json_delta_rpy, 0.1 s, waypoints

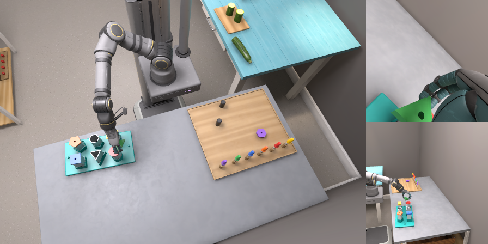R 413 -315 956, 0 1 -100, 99 -12 0, 35, tips 13 16 104, 21 63 105, 4 63 105. Base. Camera 822 -198 1988, -38 17 -91, 33 94 4

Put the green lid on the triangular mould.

{"arm": {"position": {"x": 1.5, "y": -103.8, "z": -3.8}, "rotation": {"roll": -0.4, "pitch": -0.4, "yaw": -0.6}, "grip": 0.25, "thumb": {"thumb_x": 3.4, "thumb_y": 36.0, "thumb_z": -13.3}, "index": {"index_x": -3.8, "index_y": -20.0, "index_z": -5.9}, "middle": {"middle_x": 0.4, "middle_y": -18.0, "middle_z": -6.2}}}
